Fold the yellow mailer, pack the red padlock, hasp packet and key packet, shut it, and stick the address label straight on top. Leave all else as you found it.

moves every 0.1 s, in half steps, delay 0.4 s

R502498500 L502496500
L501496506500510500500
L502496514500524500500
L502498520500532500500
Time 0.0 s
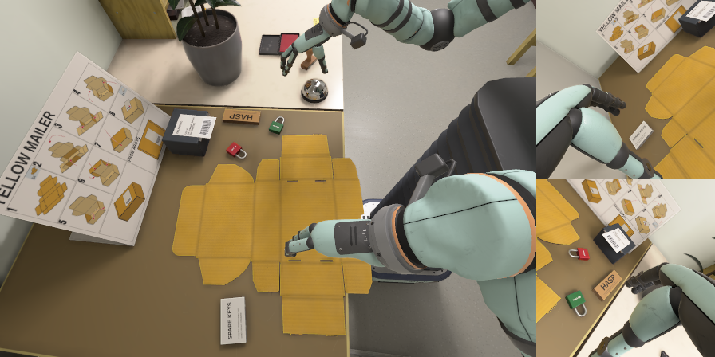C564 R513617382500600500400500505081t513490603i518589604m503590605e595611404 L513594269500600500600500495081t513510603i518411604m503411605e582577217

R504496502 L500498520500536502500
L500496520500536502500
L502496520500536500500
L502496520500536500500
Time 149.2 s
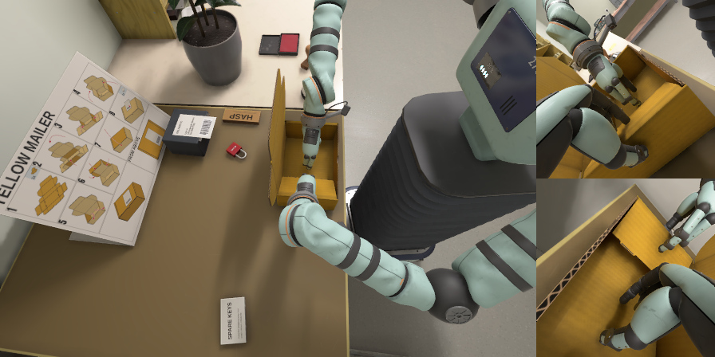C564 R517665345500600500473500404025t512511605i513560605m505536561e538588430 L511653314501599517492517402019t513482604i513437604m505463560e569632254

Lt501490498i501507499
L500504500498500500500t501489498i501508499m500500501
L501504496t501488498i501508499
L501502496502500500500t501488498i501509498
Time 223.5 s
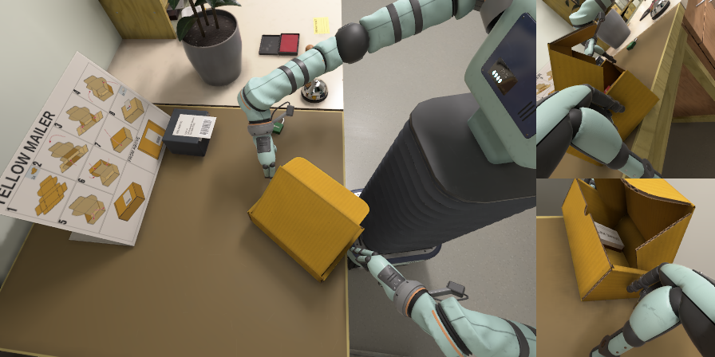C564 R490657332510599486499486401055t512493604i512584605m506537563e544615402 L543659271485597519562524425059t513511603i513414605m505463562e632638232

R519498514499504502500i503503499 L486498506500508500500i499492497
R530500532499510502500i504504499 L476498505500516500500i499490497
R537500540498512501500i504506499 L469498508498518499500i500489496
R538500540498512501500i505509498 L468498510498516499500i500487495
R540502536498512501500i506511497 L468498510498516499500i500485494
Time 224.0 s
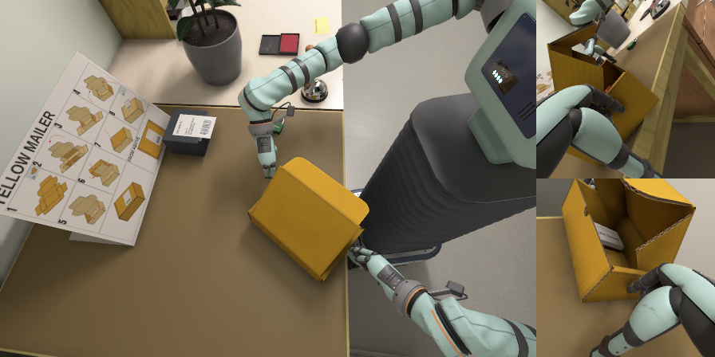C564 R491657332510598486499486401054t512493604i511583606m506537563e544615402 L543658271485597519562525425059t513511603i513416605m505463562e631638232

R543502533499510502500i506513497 L470500510500514500500i500484493
R544502529499510502500i507514496 L470500512500514500500i499482492
R544502529499510502500i508515496 L469500514498514499500i499480491
R544502527499512502500i509516495 L468500518498512499500i499478491
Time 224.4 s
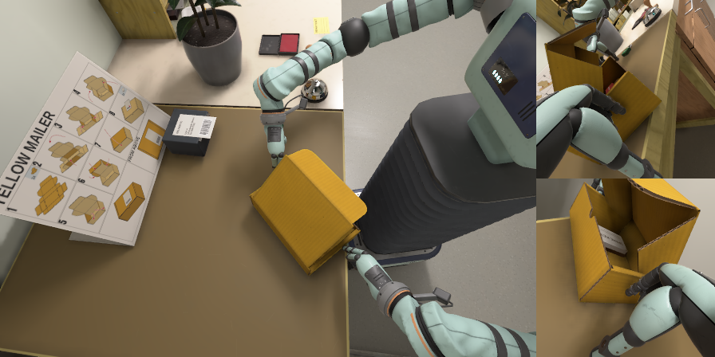C564 R496657339506598484490485402052t512493604i510579606m506537563e549621417 L538658271487597521553524419058t513511603i513418606m505463562e622636231

R547502526497512503500i509517495 L469500520500510500500i499477490
R547502524497510503500i510518494 L471502521498510499500i499475489
R548502522499512502500i509519494 L473502521498512499500i500474488
R548502520499512502500i509521493 L473500523498512499500i501474487
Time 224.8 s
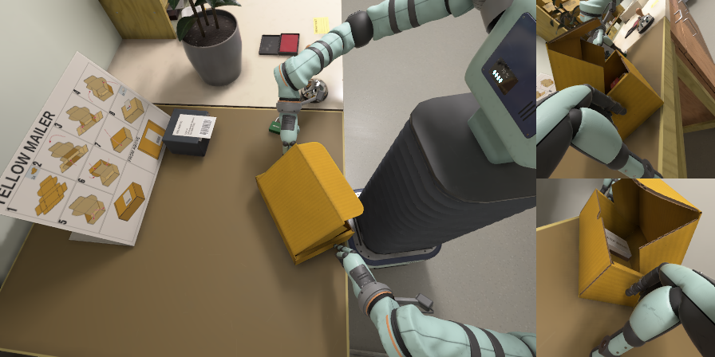C564 R504657348501598482479483404052t512493604i510579606m506537563e556626431 L531658272489597522542525413057t513511603i513419606m505463562e613635231

R548502520499512502500i509522492 L473500523500512500500i503474487
R551502519499514502500i509523491 L474498526500512500500i504474486
R548502516499514502500i508523491 L476496524500510500500i506475486
R531500507i507523490 L488494520500508500500i507475486
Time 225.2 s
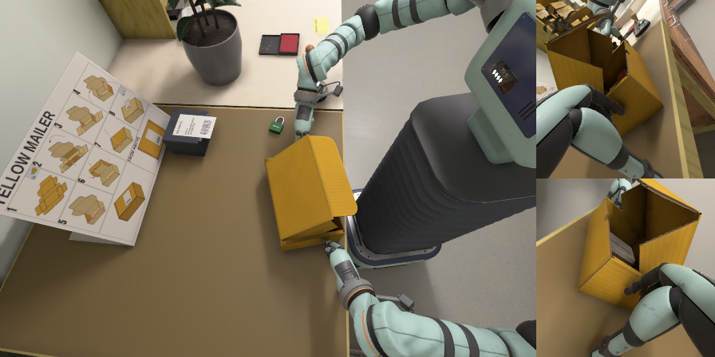C564 R512657354496598481469481407052t512493604i512579607m506537563e565628442 L525658274491597523536524410057t513511603i511418605m505463562e604633233

R513498498502500501500i507522490 L498494514i508476486
Ri506523490
R503498490500498500500 Li509477487
Ri506523489 Li510477487
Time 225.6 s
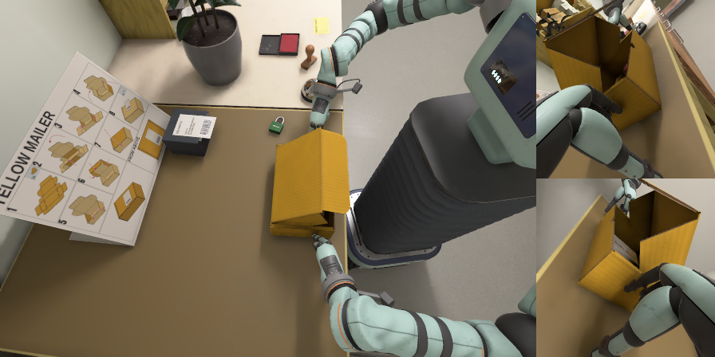C564 R522658360491598481457479412054t512493604i516582606m506537563e575631450 L518659277494597523528524407060t513511603i509413604m505463562e596632236

Ri505524489 Li510478487
Ri505525488 Li510478487
Ri504525488 Li510478487
R506498493500500500500i504525487 L502496509i510478487
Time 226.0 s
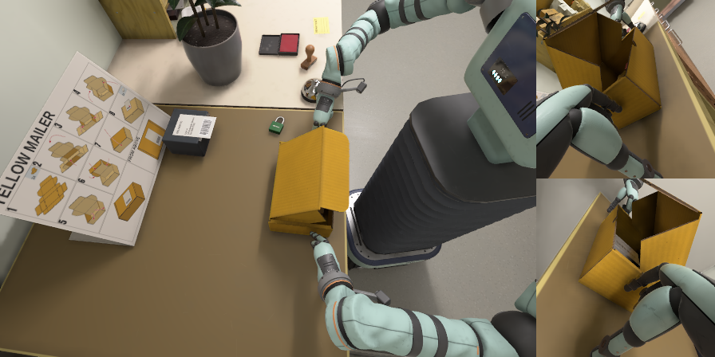C564 R523657360490598481456479412054t512493604i516582606m506537563e576631450 L517659278494597523528524407061t513511603i510412604m505463562e595632237

R511498499500502500500i503525487 L497496503502508501500i510478487
R514496502500504500500i502525487 L492496498502510501500i509479487
R516496502500506500500 L491496493500510500500i507480488
R508484509502506499500i503519489 L503486490502508501500i507483489
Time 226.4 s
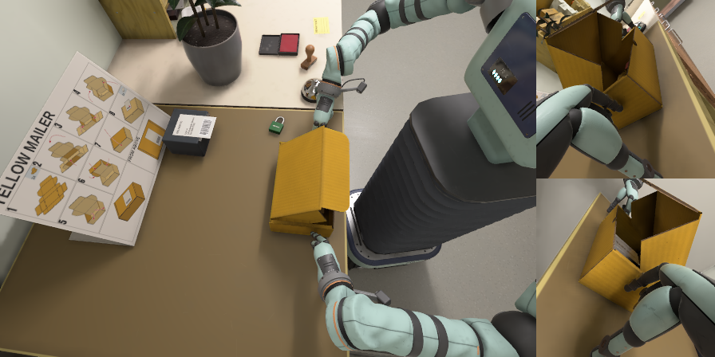C564 R523658361490598481456479412054t512493604i515583606m506537563e576631450 L517659278494597523528524407061t513511603i512412604m505463562e595632237

R491456523508504494500i503515491 L523468486509504505500i503486491
R474438526513504489500i503510494 L541456489513500506500i501490493e537504479
R456436516520506487500i501503497 L551450498515496504500i498496496e548508478
R442440506525510484500i498489506 L554448507516494502500i494510505e552508479
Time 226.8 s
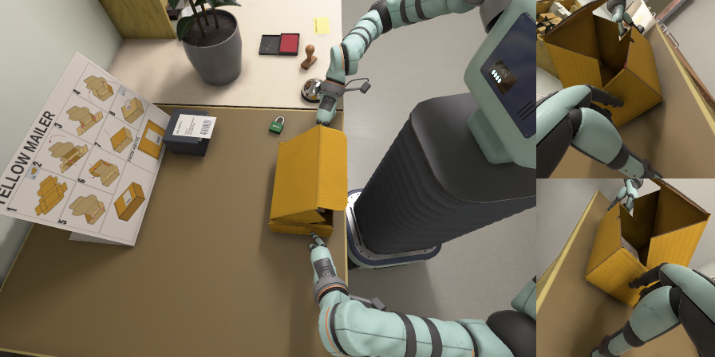C564 R526658362490598482453479414059t512493604i513592603m506537563e578632451 L516659275495597523524524406064t513511603i517406602m505463562e592630237

R439442501528512483500i497485507 L555448512516494502500i494514507
R441444496528512483500i498487505 L554448513515494504500i495511505
R442450484526512482500 L554448513517494505500i498505502
R443462465526512482500i500497501 L550450521516494502500
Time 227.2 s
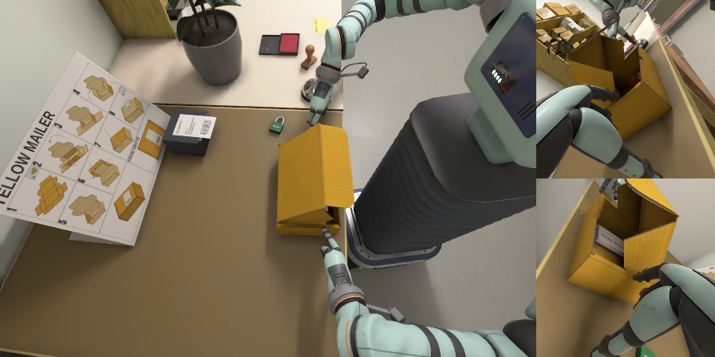C564 R520647366496600492448491415064t512493604i515602597m506537563e568621453 L523651274492595531523532408069t513511603i520396597m505463562e600630233

R447476445524510482500 L543454533512490501500
R449490429523510484500 L527460543506486502500
R456498421523510484500 L509468555502484501500
R466508415521510483500 L498476564499484498500e482510512
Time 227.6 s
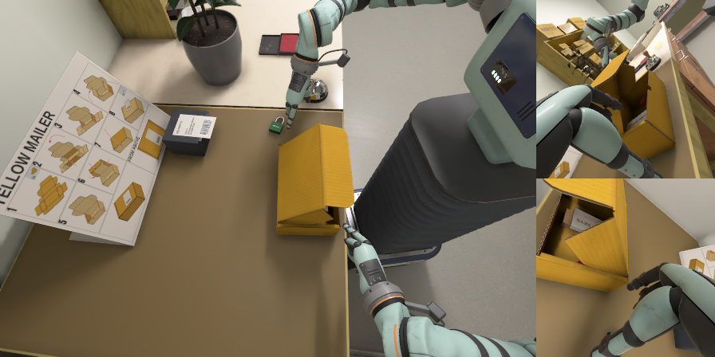C564 R507636366510599512441516421056t512493604i513586605m506537563e551605442 L534639277487590541526543414061t513511603i513410603m505463562e612632229

R481518413516512486500 L495480567497482497500e473508513
R491524416514514487500 L494480565494482498500e468504512
R495524422512512489500 L495480561494484498500e463500512
R496522432511510491500 L495482555496486499500
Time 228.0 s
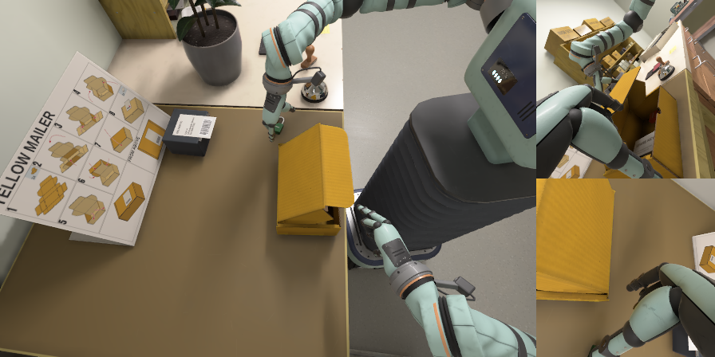C564 R496633352526592529439539431055t512493604i513585605m506537563e538595417 L539631286481588544534547419061t513511603i513411604m505463562e617633229

R501514461507506496500 L498486535498492499500
R506506487502502501500
hold
L501498504
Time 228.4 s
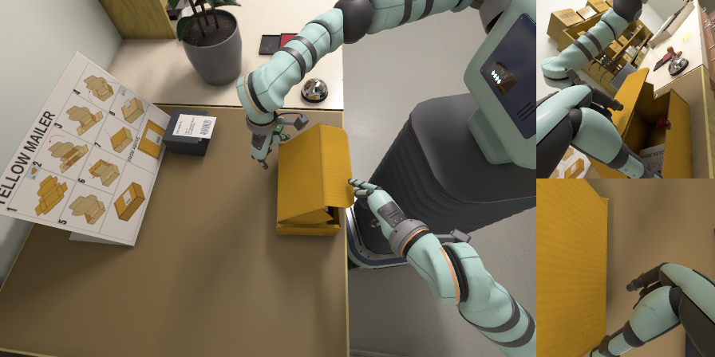C564 R493638334540584536439554442055t512493604i513585605m506537563e538590387 L538628299478590537546543422061t513511603i513411604m505463562e610633231

hold
R503498503
L504496501
R505498504
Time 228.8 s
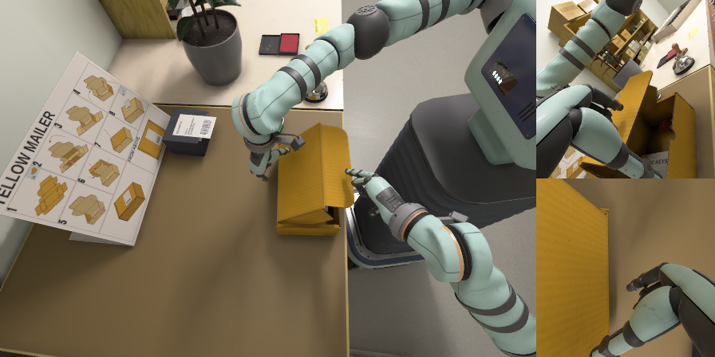C564 R493639328543582538438557446055t512493604i513585605m506537563e542588375 L537626303477591536549542423061t513511603i513411604m505463562e607633232

L503498503
R505498505
hold
hold
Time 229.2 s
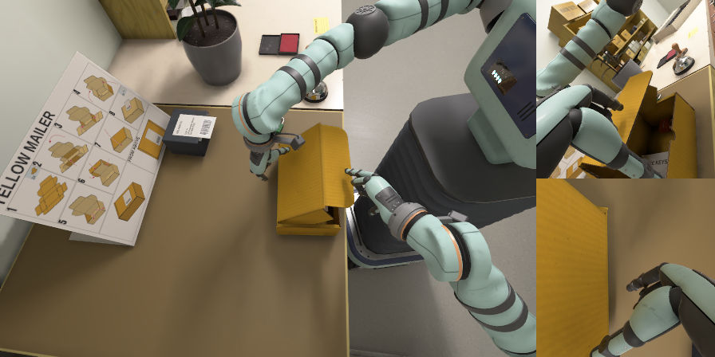C564 R493640328543582538438557446055t512493604i513585605m506537563e542588375 L537626303477591536549542423061t513511603i513411604m505463562e607633232

R511506499501490498500 L504504507500494500500
R516514494503478497500 L505510512500490500500
R518518495503474497500 L505512512500488500500
R518516495502476499500 L507512512500490500500
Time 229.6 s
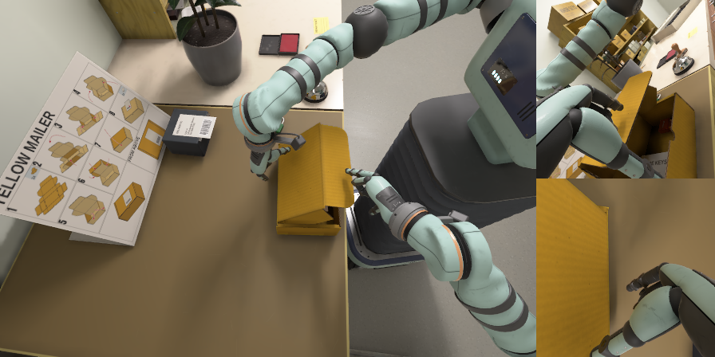C564 R493640328543582538438557446055t512493604i513585605m506537563e541589376 L537627303477591536549542423061t513511603i513411604m505463562e607633232

R515510500498490501500 L510520509500494500500
R512504503493504504500 L515526504
R509502507491510508500 L518530503
R509500507491510508500 L516530502
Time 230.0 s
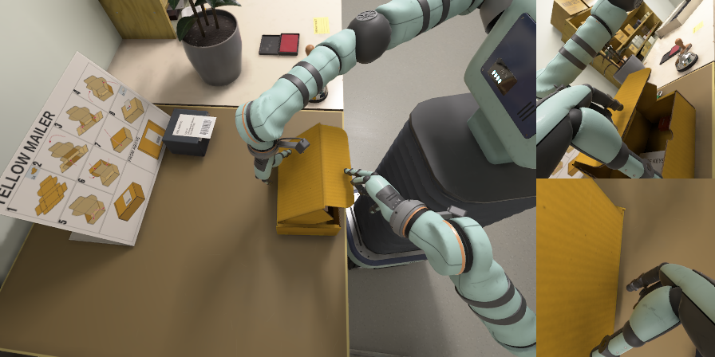C564 R494642327540581543445559440055t512493604i513585605m506537563e543590372 L538628305476591535552542426061t513511603i513411604m505463562e609636234

L499526502e512518516
R503498503498502501500 L479522502
L470522504
Rt501500500 L470524504
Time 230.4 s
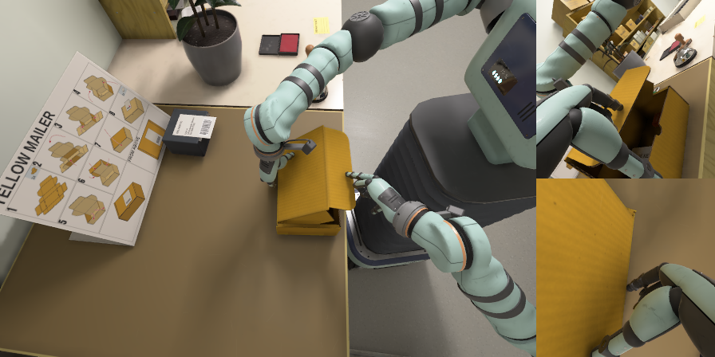C564 R497645327535583542446555437055t512493604i513585605m506537563e541594379 L540635306474591534555542428061t513511603i513411604m505463562e614639235

L474526503
Rt503500500 L478524504i499499499
Rt502500500 L488514505
L497504503i498498499
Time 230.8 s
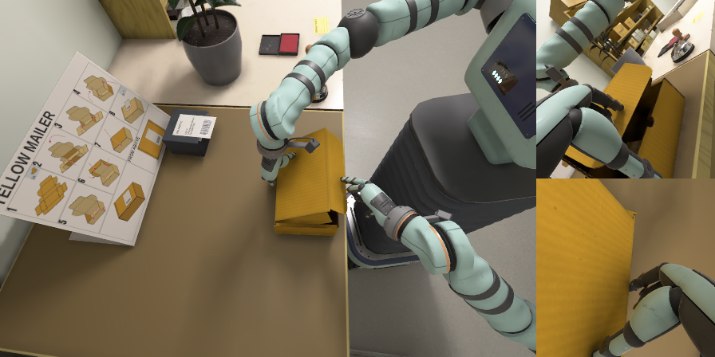C564 R497645327535585539443552437055t511493604i513585605m506537563e540595383 L537641306475590534555543428061t513511603i513412604m505463562e615642239

Rt499500500
hold
Li498497498
Ri502498501
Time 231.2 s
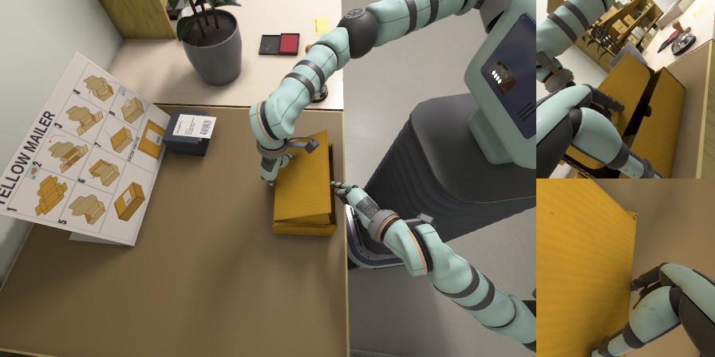C564 R497645327535585539443552437056t513494604i512586605m506537563e540595383 L532646306475590534555543428060t513511603i514413605m505463562e613644241

R501498502498502501500 L500502500i497497498
R501502504491510508500 L499516498498502499500i497496498
R500504506486516513500 L501524498500504500500
R504502507484512512500 L508522500500502500500i498495498
